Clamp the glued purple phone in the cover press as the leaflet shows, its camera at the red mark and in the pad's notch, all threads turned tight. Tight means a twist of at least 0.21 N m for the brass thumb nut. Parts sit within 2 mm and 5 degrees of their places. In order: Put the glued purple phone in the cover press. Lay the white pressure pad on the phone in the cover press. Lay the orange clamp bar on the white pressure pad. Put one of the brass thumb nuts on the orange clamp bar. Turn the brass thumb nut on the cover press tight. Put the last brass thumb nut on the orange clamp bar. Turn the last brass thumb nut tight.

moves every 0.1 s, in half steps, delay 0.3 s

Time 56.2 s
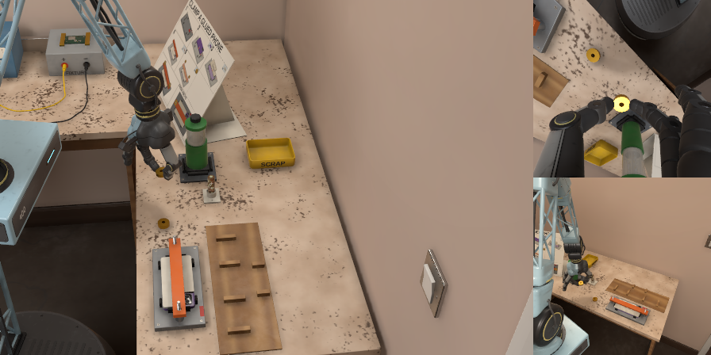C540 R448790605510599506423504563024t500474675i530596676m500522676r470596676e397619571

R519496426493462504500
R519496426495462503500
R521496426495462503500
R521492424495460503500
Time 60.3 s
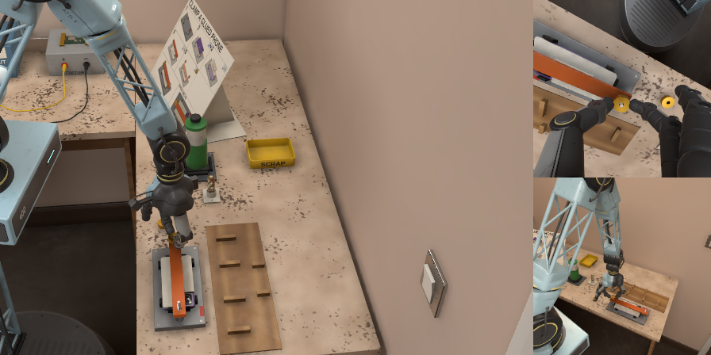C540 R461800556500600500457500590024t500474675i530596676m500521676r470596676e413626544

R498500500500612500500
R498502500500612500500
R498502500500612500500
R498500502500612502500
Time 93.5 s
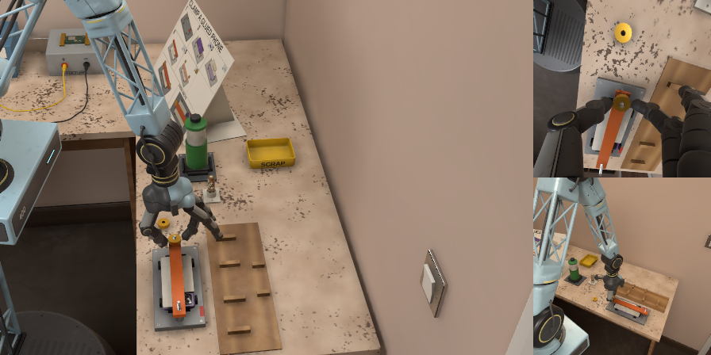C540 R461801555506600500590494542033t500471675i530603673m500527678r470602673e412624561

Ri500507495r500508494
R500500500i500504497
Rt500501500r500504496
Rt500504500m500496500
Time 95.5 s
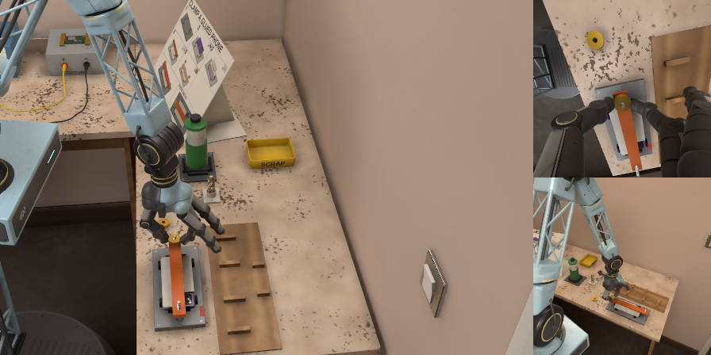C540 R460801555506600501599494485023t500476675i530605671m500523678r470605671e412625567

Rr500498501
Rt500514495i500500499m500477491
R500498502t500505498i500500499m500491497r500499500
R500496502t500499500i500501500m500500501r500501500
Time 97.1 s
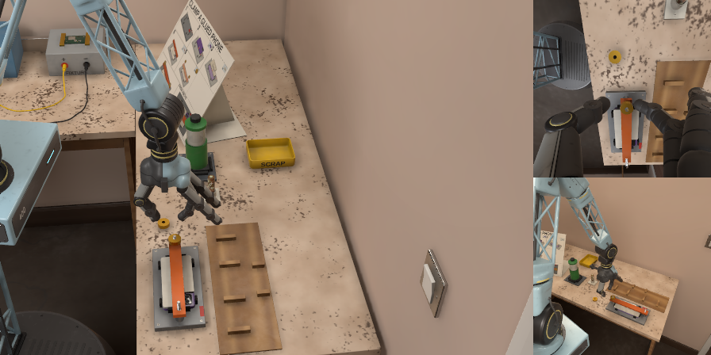C540 R456790566500600500599500515041t500467675i530614666m500531678r470615665e400620573

R489536533502462502500
R495530513502484500500r500502498
R498518500
hold
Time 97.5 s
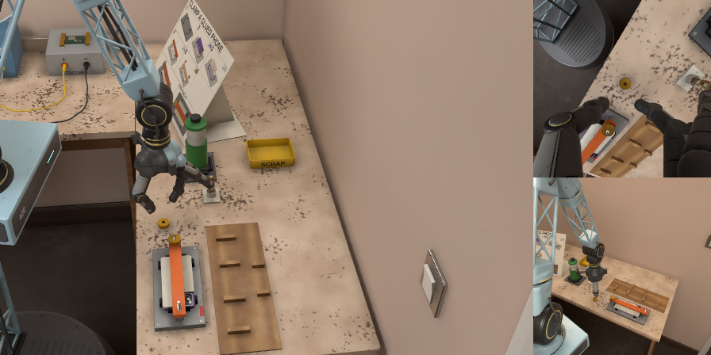C540 R451794580500600499574501568042t500467675i530624658m500531678r470622659e401621574

hold
hold
hold
R500516502
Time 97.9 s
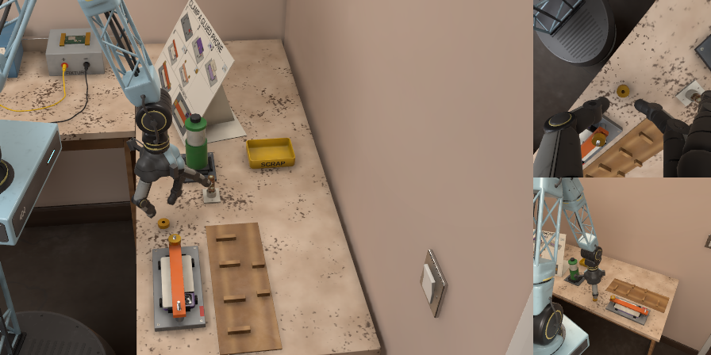C540 R450798582500600500568500573042t500466675i530625657m500531678r470625657e405623575

R500532502
R502546502
R502548500
R502542500
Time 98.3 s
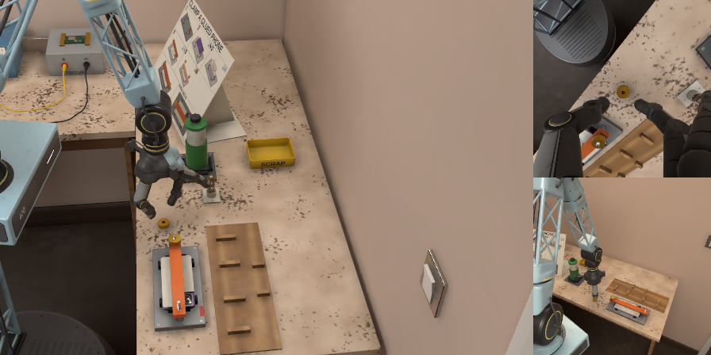C540 R450800582500600500569500573042t500466675i530625657m500531678r470625657e406623575

R500534500
R500526500
R500520498
R500512500
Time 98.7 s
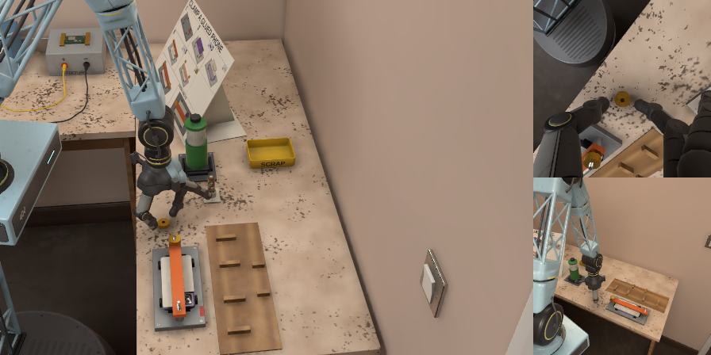C540 R451811582500600500569500573042t500466675i530625657m500531678r470624657e418630577

Rt500499501
Rm500501501
hold
hold
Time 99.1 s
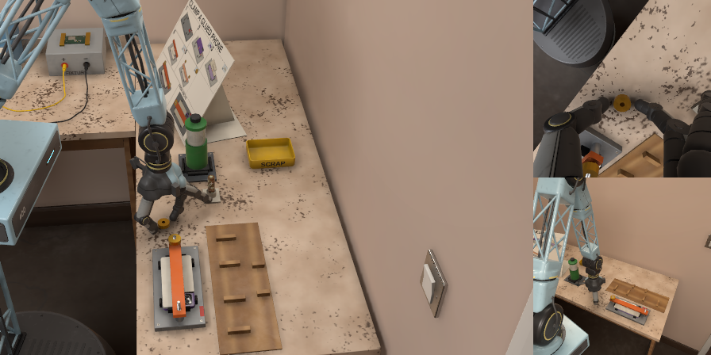C540 R451813582500600500569500573042t500466675i530625657m500531677r470624657e421632578

R498504500t500500501m500500501
Rt500501500m500497500r500500501
Rt500506499i500496503m500491498r500496503
R500504500t500510498i500493506m500485496r500493506
Rt500510498i500493506m500486496r500493506
R500502500t500510498i500492506m500490497r500492506
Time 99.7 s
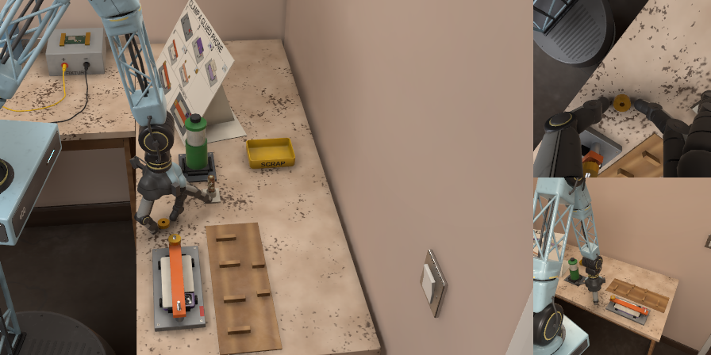C540 R451813582500600500569500573041t500466676i530625657m500531678r470625657e420632578

Rt500509498i500492506m500492498r500492506
R500498500i500492506r500492506
R500486500i500492505m500491498r500492505
R500468500i500492505m500489497r500492505
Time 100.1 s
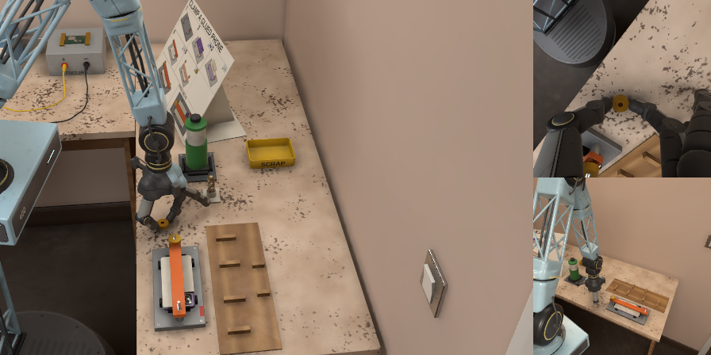C540 R451813582500600500569500573025t500472675i530617663m500521675r470617663e421632578

R500448500i500492505r500492505e447466499
R500436498i500492505m500488496r500492505
R500434500t500507498r500492504
R501436494500494500500
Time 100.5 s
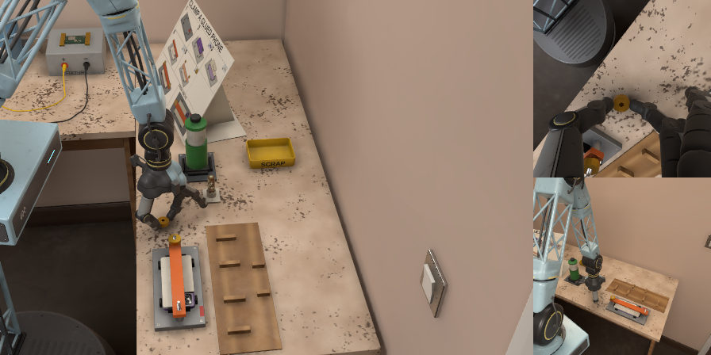C540 R451808582500600500569500573024t500474675i530606671m500521676r470606670e414628577

R506446472500476500500i500499500r500496502
R511460448500460498500r500496502
R516478431497448497500
R517488427497444497500i500498501
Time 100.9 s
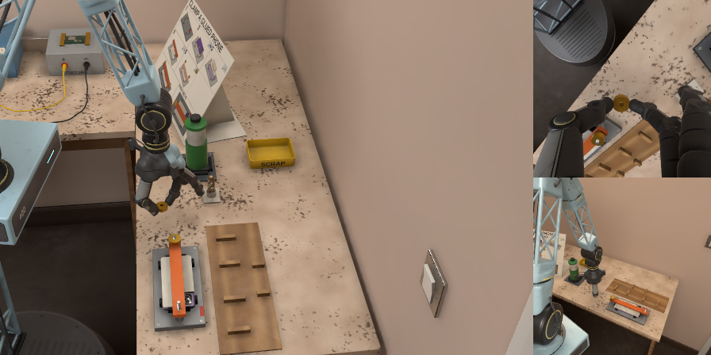C540 R451796581501600500567499574024t500474675i530600675m500521676r470598675e403621575

R515494429497442497500
R517494427497442495500
R515494427494444493500
R515494427492444491500
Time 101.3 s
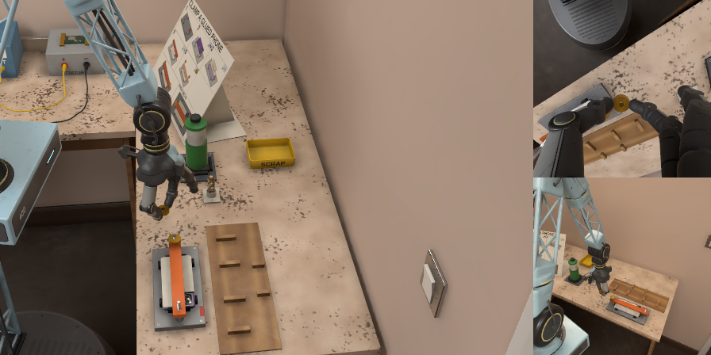C540 R454790567503600500533499594024t500474675i530599675m500521676r470595677e399618562

R515492427492442491500
R517492427492442491500
R515492427491442494500
R516494429489444496500
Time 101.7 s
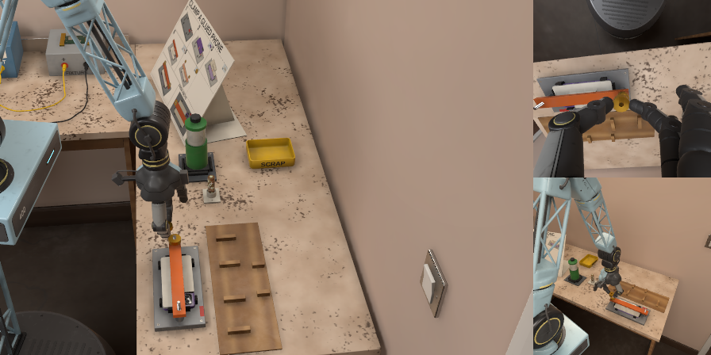C540 R457789552508600499491502600024t500474675i530597676m500521676r470594677e397618552

R514494434491448498500
R515496435492450500500
R515496435492450502500
R515498435493450506500e505510458
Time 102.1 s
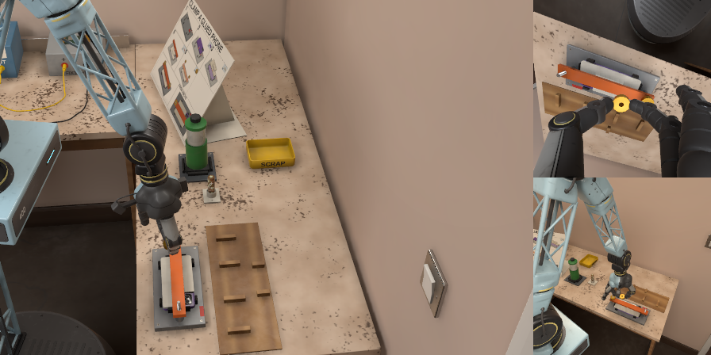C540 R460788538512599497455508589024t500474675i530597676m500521676r470594677e396618545

R515498435496450509500e508512453
R517498435496448509500
R518498431498448511500
R516500431499448515500
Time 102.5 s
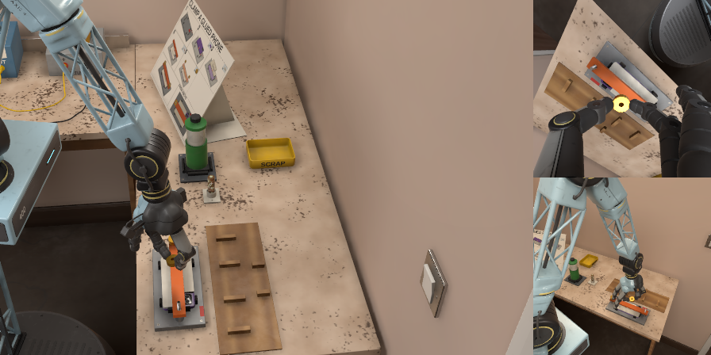C540 R464787523511599497422510562024t500474675i530597676m500521676r470594677e397620532

R513500444501458512500e507524437
R509500465502472508500e497520439
R504500483501486504500e495512458
Re499506484
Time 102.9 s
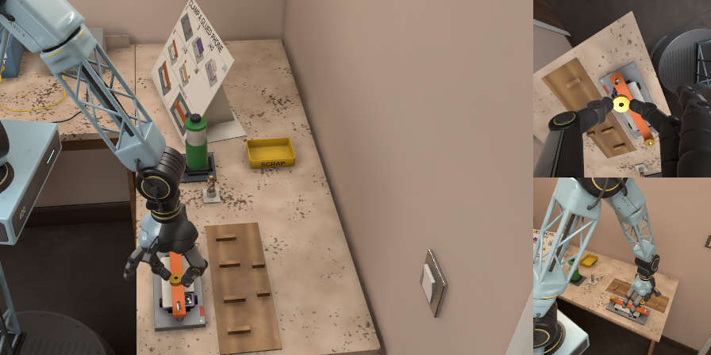C540 R467787510504600499405504532024t500474675i530597676m500521676r470594677e398623522

hold
hold
hold
hold
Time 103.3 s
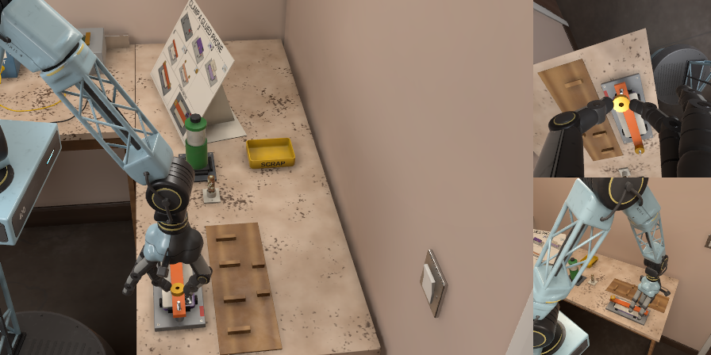C540 R468787505500600500402499518024t500474675i530597676m500521676r470594677e398626513

hold
R500510500
R500522500e510512481
R500530502e513516475
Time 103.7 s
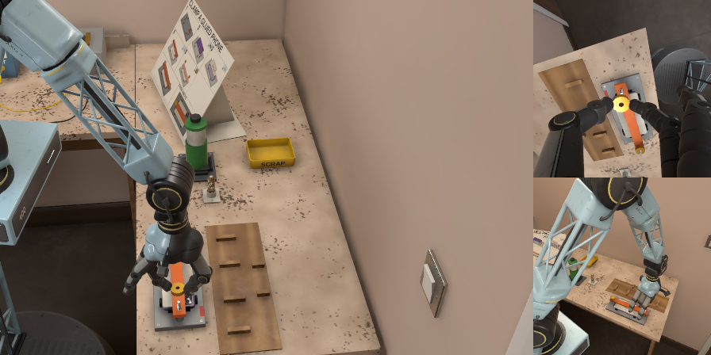C540 R468787505500600500402500519024t500474675i530597676m500521676r470594677e398626514

R498528500e515516476
R500524502e514514481
R500524502e512514481
R500524500e510514481
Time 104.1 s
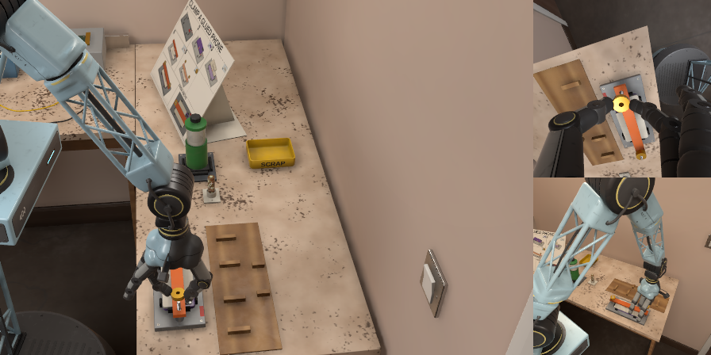C540 R468792505500600500402500519024t500474675i530597676m500521676r470594677e401629509

R500522500e510514481
R500520500t500507499i500499500m500487496e508514482
R500516500e507510484
R500508500e504506489
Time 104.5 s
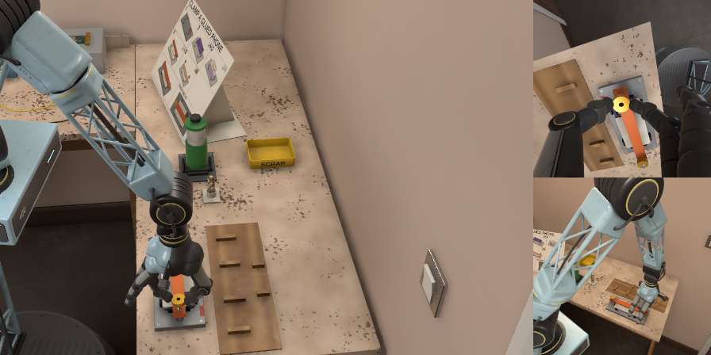C540 R468797506500600500402500519024t500474675i530597676m500521676r470594677e403631506

Ri500498500e501502496
hold
hold
R502502500500544498500
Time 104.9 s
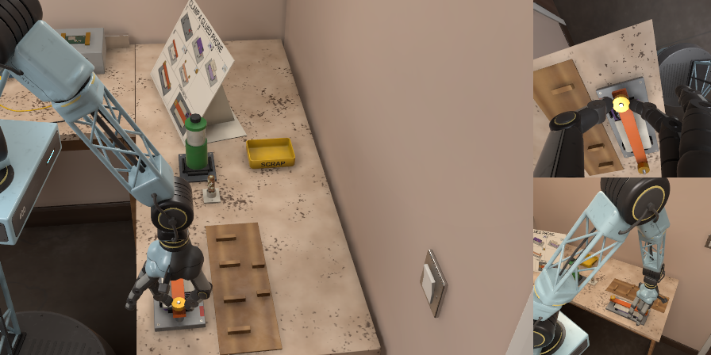C540 R468799506500600500402500519024t500474675i530596676m500521676r470594677e404634503

R502502500500588498500
R502500500500606500500
R502500498500608500500
R502500498500610500500
R502500500500614500500
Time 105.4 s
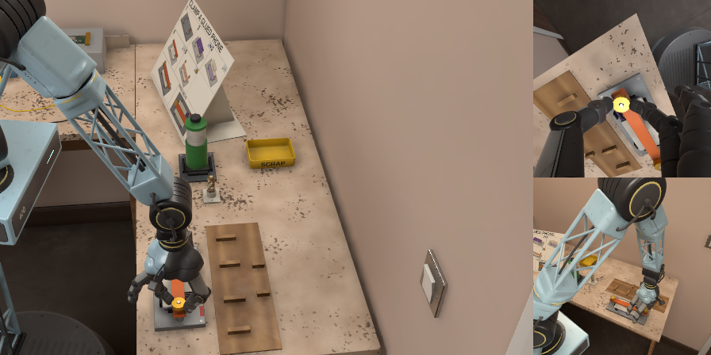C540 R468800506500600500412500547024t500474675i530594676m500521676r470594677e406633507

R502500498500614500500
R500500498500614500500
R500500498500614500500
R500500498500612500500
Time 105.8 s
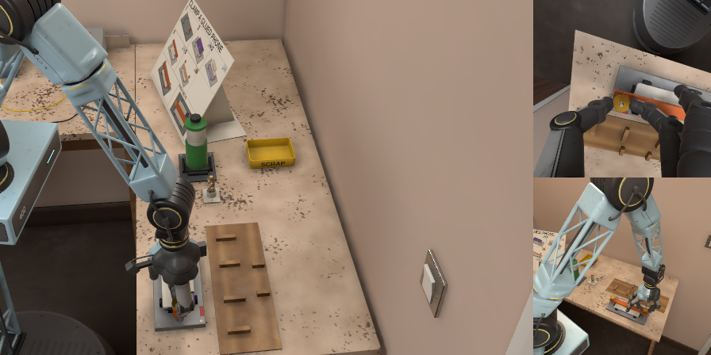C540 R468800506500600500474500596024t500474675i530594676m500521677r470594677e410631516

R500500500500612502500
R500500500500612502500e525502552
R498502500500612500500
R498500500500612500500
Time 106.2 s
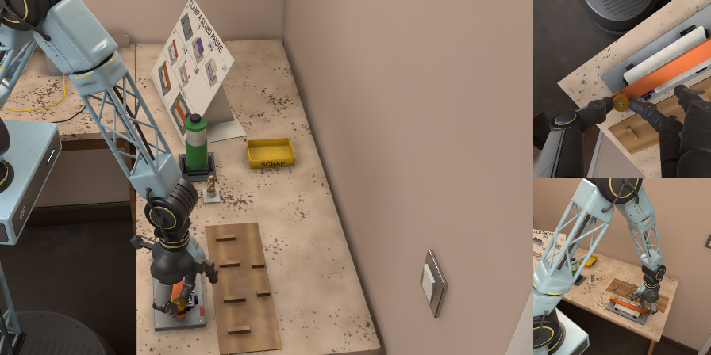C540 R469799506501600500554499584024t500474675i530594676m500521677r470594677e414630525

R498500500500612500500
R498502502500612500500
R498502502500612500500
R498500502500612502500
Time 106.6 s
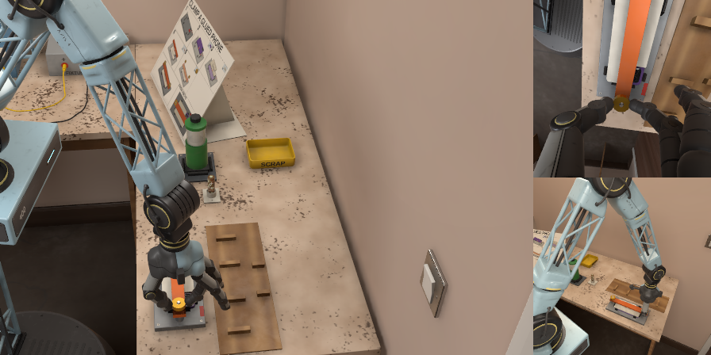C540 R469799505501600500599499516024t500474676i530594676m500521677r470594677e418630535

R498500502500610502500
R501502504500608500500
R501502504500606500500e526514554
R501502504500606500500
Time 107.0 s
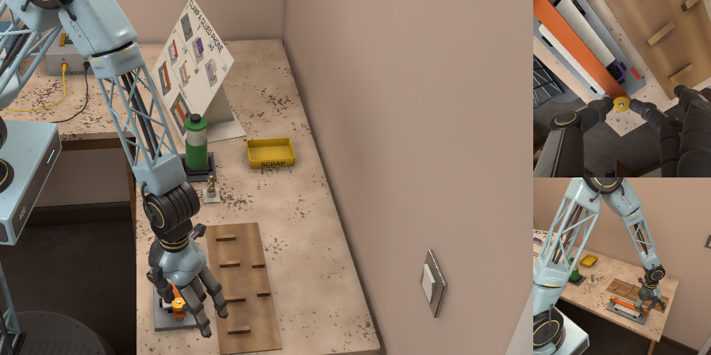C540 R468799505500600500578500438024t500474676i530594676m500521677r470594677e422631545

R501502504500604500500
R501502504500604500500
R501502504500602500500
R503502503500602500500
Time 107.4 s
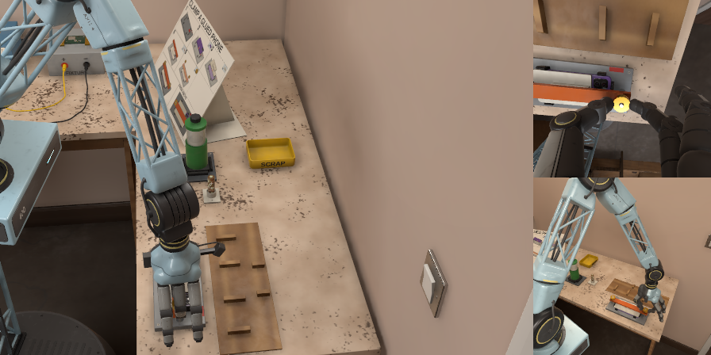C540 R468800505500600500510500400024t500474676i530594676m500522677r470594677e427634555

R503502503500600500500
R503502503500598500500
R503502503502598500500e526532554
R502502502502598500500
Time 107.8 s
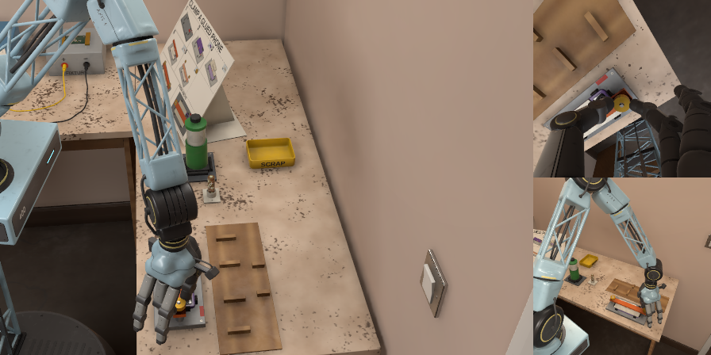C540 R468800505500600500438500421024t500474676i530594676m500522677r470594677e432638565

R502502502500598500500
R502502502500596500500
R502502502500594500500
R502502502500582500500
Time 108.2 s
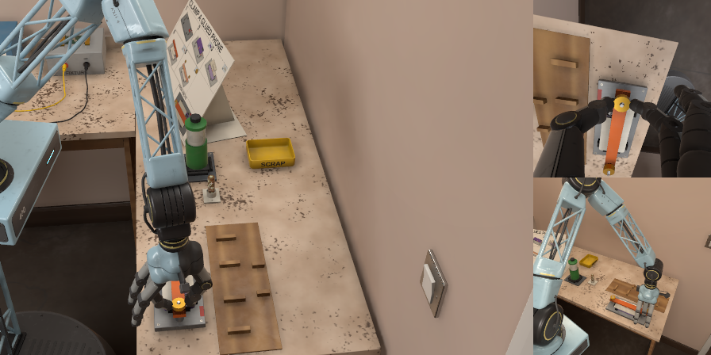C540 R468800505500600500401500483024t500475675i530594676m500522677r470594677e437644576

R502502502500546500500
hold
hold
hold
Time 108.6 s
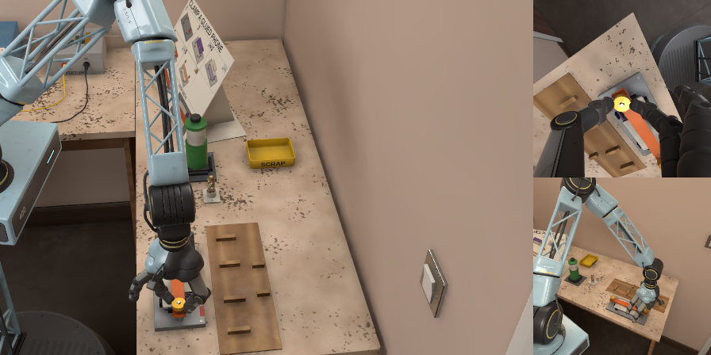C540 R468800505500600500413500549024t500475676i530594676m500522677r470594677e441651586

Rt500504499m500491497
R502498500t500501500m500498500
R502496502t500499500m500501500
R500496502500490500500
R500498500500456502500t500499500
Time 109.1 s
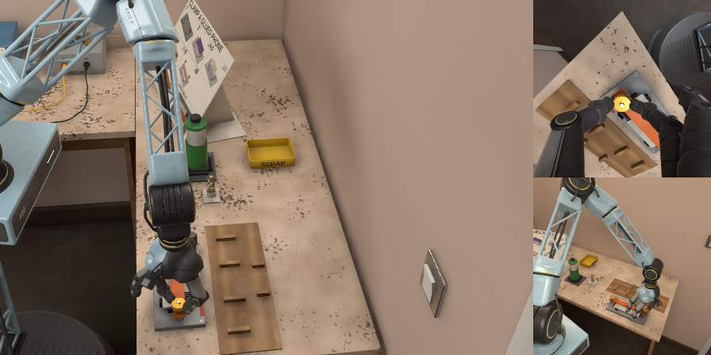C540 R468800505500600500416501555025t500474676i530594676m500522677r470594677e441651586

R500500498500424502500t500498500m500500499e487476466
R500500498500408500500t500496500i500504498m500503500r500504498
R500500500502406500500m500503500
R498498500502406500500e480470455
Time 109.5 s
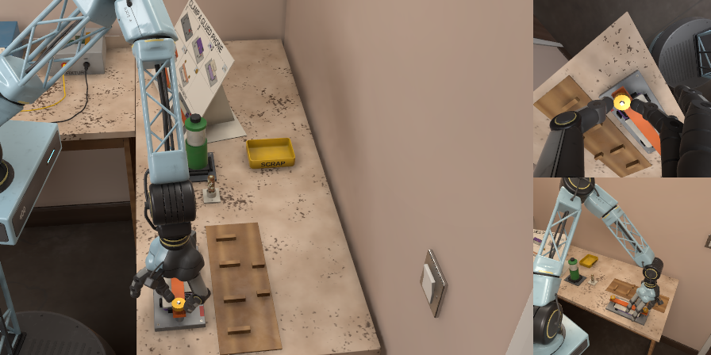C540 R468799506500600500410500543027t500473676i530594676m500524677r470594677e440650585

R500498500500404500500i500510495r500510495
R500500502500402500500i500518490m500501500r500516490
R500500500500400500500t500499500r500518489
R500500498500400500500i500517489m500501501r500516489
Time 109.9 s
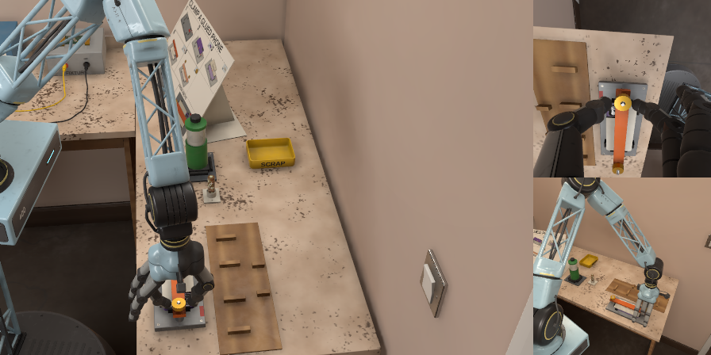C540 R468799505500600500403500476034t500470676i530597674m500527677r470598675e436643575

R498498500502398500500i500511492r500512491
R500498500502398500500i500508493r500508493
R500498498502398498500
R500500500502396498500i500504496
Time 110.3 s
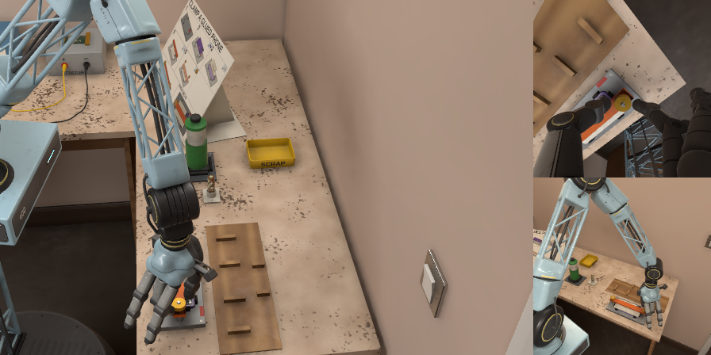C540 R468799506499600500452500412036t500469676i530619662m500528678r470618663e430636562

R498498500500394500500i500503497r500502499
R500498500500394500500i500503497
R500500500502394500500i500503497e481490457
R500500498502394500500i500503497
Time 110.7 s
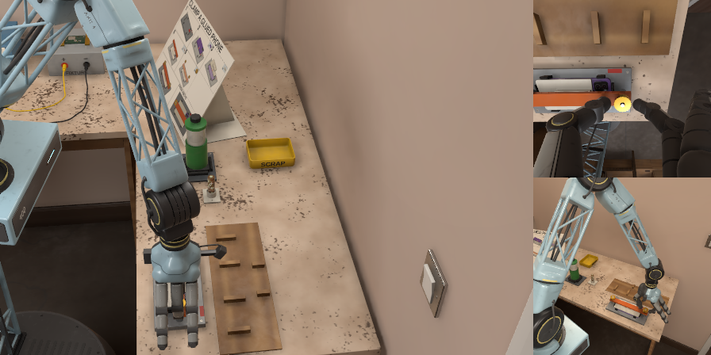C540 R468799506500600501527501404037t500469676i530620661m500529678r470624657e425633552

R500500498500394498500i500503497
R500498500500394498500i500503497
R498498500502392500500
R500500500502390500500i500505496
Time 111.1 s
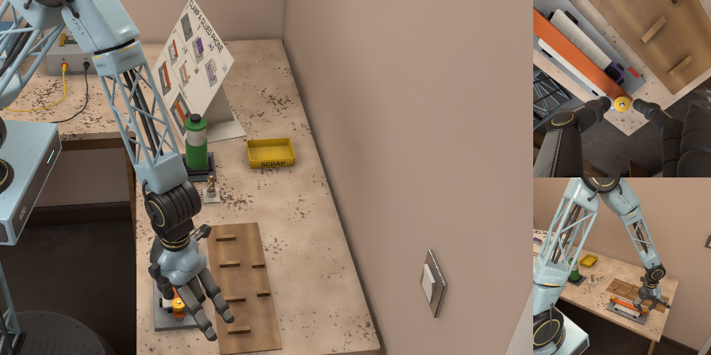C540 R468799506499600501583501444037t500469676i530618663m500529678r470625657e422631545

R500500498502390498500i500506495
R500500498500390498500
R500500500500388498500i500505496
R500500502502388500500i500505496
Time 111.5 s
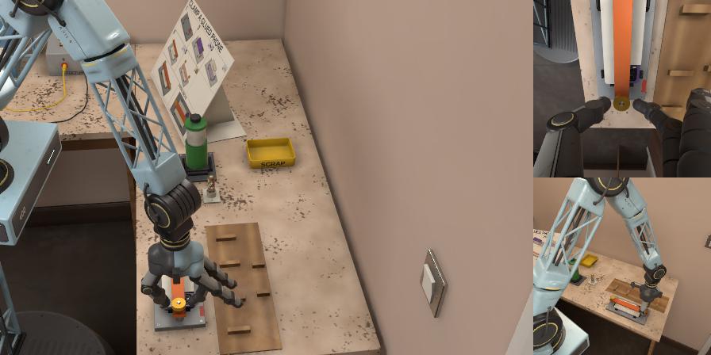C540 R468799506500600501598500521037t500469676i530616665m500529678r470625657e418630535

R500500500502388500500i500505496
R500500498502390498500i500504497e483502461
R500500500500390498500
R500500500500390498500
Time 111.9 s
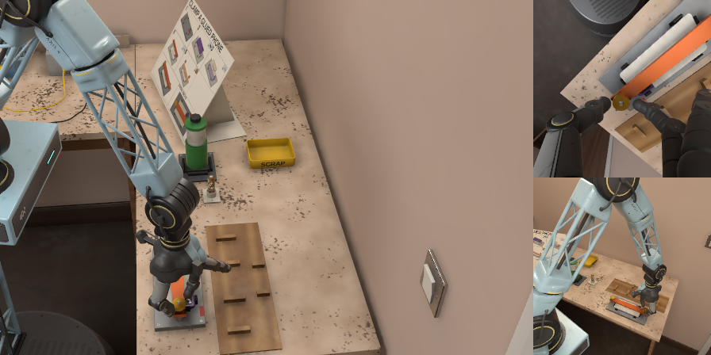C540 R468799506499600501541499591037t500469676i530622660m500529678r470625657e412630523

R500500498502392498500
R500500498502394500500
R500500500500394498500t500502500m500498500
R500504502500394498500t500505500m500494500
